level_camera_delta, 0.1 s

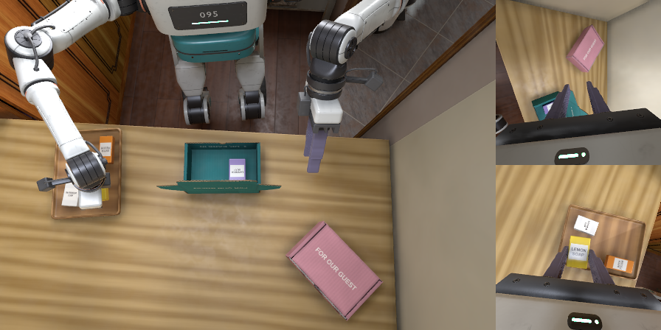R -422 901 124, -36 93 -5, -15 0 99, 50. L 144 694 169, 0 82 -57, 0 -57 -82, 42. Base. Camera 983, 1 98 22, 100 -1 0

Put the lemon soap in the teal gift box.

R531492520501482500496 L500500501 B500500500
